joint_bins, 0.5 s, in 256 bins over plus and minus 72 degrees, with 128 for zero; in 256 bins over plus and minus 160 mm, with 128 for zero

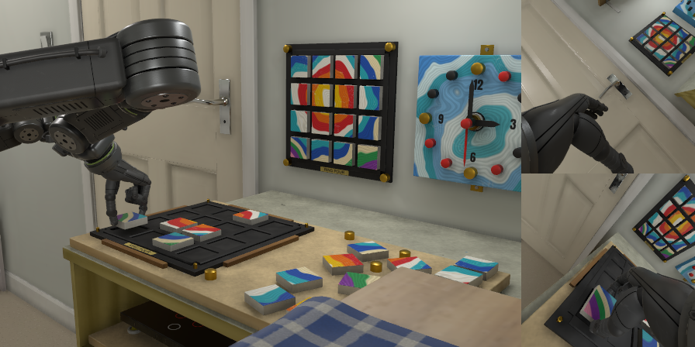R joints 103 34 -115 139 45 -74 101, 393 -49 55, 0 0 -100, 97 26 0, 31, tips 13 9 105, 13 66 105, 5 38 53, -8 36 47, -18 35 43. L joints -21 53 22 129 22 -33 37, 499 380 130, 71 0 -71, -71 0 -71, 81, tips 13 10 103, 18 -89 104, 3 -90 105, -11 -90 102, -24 -88 86. Torso joints 623. Base. Camera 68 -1014 344, 52 83 -21, 84 -54 -1

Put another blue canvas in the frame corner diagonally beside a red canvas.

129 127 124 128 126 130 131 107 127 116 129 127 140 130 128 128 128 128 128 128 128 128 128 128 128 128 128 128 128 128 255 128 128 128 128 128 128 128 128 128 128 128 128 128 128 128 127 128 128 128
